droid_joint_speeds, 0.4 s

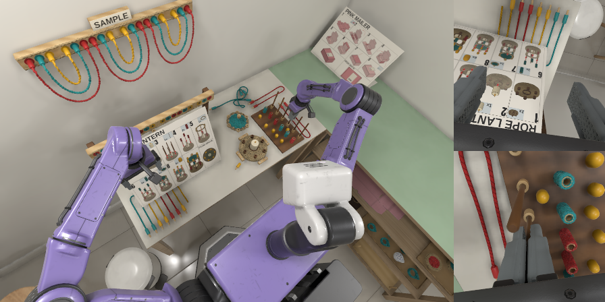R joints 146 48 -24 88 -17 -49 -10, 407 -594 93, 0 0 -100, 6 100 0, 6. L joints 138 42 63 105 89 110 -161, 452 164 366, 0 0 -100, 0 100 0, 94. Torso joints 779. Base. Camera 121 182 1096, 30 -34 -89, -62 -78 9

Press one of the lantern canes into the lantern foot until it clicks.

[0.24, -0.43, 0.07, 0.46, 0.07, 0.01, 0.35, 1.00, -0.01, -0.01, 0.00, -0.01, 0.00, 0.00, 0.00, 0.00, 0.002, 0.000, 0.000, 0.000]
